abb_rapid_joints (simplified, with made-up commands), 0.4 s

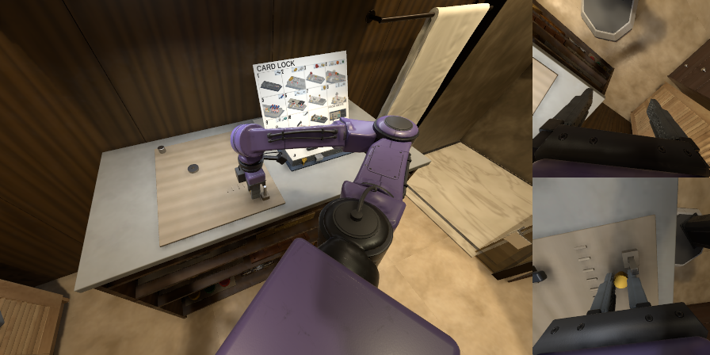R joints 80 92 98 132 -57 -107 15, 362 -345 32, -1 0 -100, -86 51 0, 24. L joints 148 49 57 115 93 109 -161, 408 190 228, 0 0 -100, 0 100 0, 94. Torso joints 697. Base. Head -53 49. Camera 97 -62 549, 39 -52 -76, -80 -60 0
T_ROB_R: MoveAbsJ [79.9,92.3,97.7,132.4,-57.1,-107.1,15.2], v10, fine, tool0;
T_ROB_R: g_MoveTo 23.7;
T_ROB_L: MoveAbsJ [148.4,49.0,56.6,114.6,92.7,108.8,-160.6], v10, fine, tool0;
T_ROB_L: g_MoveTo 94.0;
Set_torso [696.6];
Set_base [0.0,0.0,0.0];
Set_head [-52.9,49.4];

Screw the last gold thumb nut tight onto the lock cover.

T_ROB_R: MoveAbsJ [84.1,93.0,101.3,129.4,-47.7,-115.8,8.3], v80, fine, tool0;
T_ROB_R: g_MoveTo 0.0;
Set_base [-0.3,0.0,0.0];
